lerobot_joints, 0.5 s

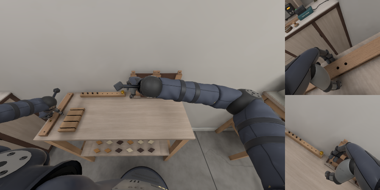R joints 82 11 -83 111 38 -72 83, 470 157 249, 10 34 -94, 89 39 23, 35, tips 15 22 124, 24 72 125, 6 71 125, -10 40 66, -21 39 59. L joints 49 89 -85 88 46 -61 129, 361 698 18, 17 4 -99, 23 -97 0, 58, tips 15 -10 124, 24 -83 126, 6 -83 125, -10 -41 66, -22 -39 60. Torso joints 765. Base. Head 12 47. Camera 128 17 616, 67 14 -73, 21 -98 0
{"right_j1.pos": 81.8, "right_j2.pos": 11.2, "right_j3.pos": -82.7, "right_j4.pos": 111.5, "right_j5.pos": 38.3, "right_j6.pos": -72.0, "right_j7.pos": 83.3, "right_grip.pos": 36, "right_thumb_x.pos": 14.9, "right_thumb_y.pos": 22.0, "right_thumb_z.pos": 124.5, "right_index_x.pos": 24.2, "right_index_y.pos": 71.7, "right_index_z.pos": 125.3, "right_middle_x.pos": 6.1, "right_middle_y.pos": 71.4, "right_middle_z.pos": 125.2, "right_ring_x.pos": -9.9, "right_ring_y.pos": 39.9, "right_ring_z.pos": 65.6, "right_little_x.pos": -21.5, "right_little_y.pos": 39.1, "right_little_z.pos": 59.4, "left_j1.pos": 48.6, "left_j2.pos": 89.4, "left_j3.pos": -85.0, "left_j4.pos": 87.6, "left_j5.pos": 46.3, "left_j6.pos": -61.2, "left_j7.pos": 129.5, "left_grip.pos": 60, "left_thumb_x.pos": 14.9, "left_thumb_y.pos": -10.4, "left_thumb_z.pos": 124.2, "left_index_x.pos": 24.0, "left_index_y.pos": -83.0, "left_index_z.pos": 125.6, "left_middle_x.pos": 5.9, "left_middle_y.pos": -83.4, "left_middle_z.pos": 125.1, "left_ring_x.pos": -9.7, "left_ring_y.pos": -40.5, "left_ring_z.pos": 66.2, "left_little_x.pos": -21.6, "left_little_y.pos": -38.8, "left_little_z.pos": 59.6, "t1.pos": 765.1, "forward.pos": 0.0, "left.pos": 0.0, "turn_left.pos": 0.0, "pan.pos": 12.0, "tilt.pos": 47.0}

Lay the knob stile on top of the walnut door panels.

{"right_j1.pos": 81.8, "right_j2.pos": 11.2, "right_j3.pos": -82.7, "right_j4.pos": 111.5, "right_j5.pos": 38.3, "right_j6.pos": -72.0, "right_j7.pos": 83.3, "right_grip.pos": 36, "right_thumb_x.pos": 15.0, "right_thumb_y.pos": 21.7, "right_thumb_z.pos": 124.5, "right_index_x.pos": 24.2, "right_index_y.pos": 71.8, "right_index_z.pos": 125.3, "right_middle_x.pos": 6.1, "right_middle_y.pos": 71.9, "right_middle_z.pos": 125.2, "right_ring_x.pos": -10.0, "right_ring_y.pos": 40.0, "right_ring_z.pos": 65.7, "right_little_x.pos": -21.4, "right_little_y.pos": 39.5, "right_little_z.pos": 59.2, "left_j1.pos": 48.6, "left_j2.pos": 89.4, "left_j3.pos": -84.9, "left_j4.pos": 87.7, "left_j5.pos": 46.3, "left_j6.pos": -61.2, "left_j7.pos": 129.5, "left_grip.pos": 46, "left_thumb_x.pos": 14.9, "left_thumb_y.pos": -17.9, "left_thumb_z.pos": 124.2, "left_index_x.pos": 23.9, "left_index_y.pos": -74.9, "left_index_z.pos": 125.6, "left_middle_x.pos": 5.9, "left_middle_y.pos": -75.3, "left_middle_z.pos": 125.1, "left_ring_x.pos": -9.7, "left_ring_y.pos": -41.1, "left_ring_z.pos": 65.6, "left_little_x.pos": -21.2, "left_little_y.pos": -38.8, "left_little_z.pos": 59.0, "t1.pos": 765.0, "forward.pos": 0.0, "left.pos": 0.1, "turn_left.pos": 0.0, "pan.pos": 12.1, "tilt.pos": 47.0}
